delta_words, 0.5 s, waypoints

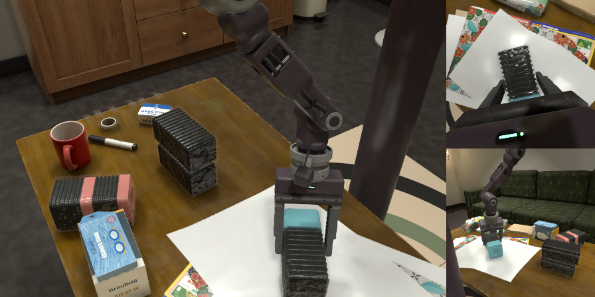R 134 648 504, -2 95 -33, -100 0 7, 77. Camera 720, -1 64 77, 100 2 0

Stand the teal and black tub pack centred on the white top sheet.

R down 13 tipaway 0 close 2
